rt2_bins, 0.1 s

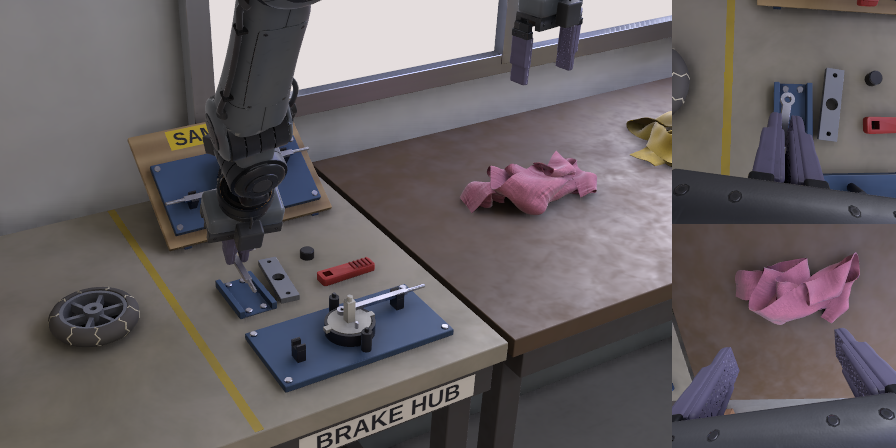R 552 -26 237, 0 0 -100, 28 -96 0, 94. L 427 514 98, 49 -1 -87, -3 -100 -1, 8. Base. Camera -606 781 759, 80 -32 -50, -37 -93 0

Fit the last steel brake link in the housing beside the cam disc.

0 128 128 128 128 128 128 0 119 122 132 128 127 106 255 128 128 128
